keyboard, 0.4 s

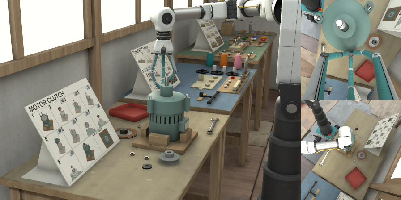R 56 479 1750, 0 100 0, -85 0 52, 12, tips 0 -12 199, 12 7 199, -11 6 199. Base. Camera 696, 0 29 96, 100 -1 0

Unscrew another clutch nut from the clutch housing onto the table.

> q18 x12 index -1 0 0 middle 0 -1 0
